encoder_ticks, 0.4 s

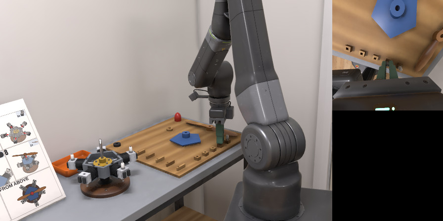R joints 45 27 114 0 40 -47, 255 -287 858, 0 0 -100, 3 -100 0, 8. Torso joints 405. Base. Camera -26 988 1424, 32 -89 -33, -94 -32 -6
2560,2355,3340,2047,2499,1517,8,405,0,0,2048

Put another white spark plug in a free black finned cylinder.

2536,2320,3329,2048,2545,1542,0,405,0,0,2048
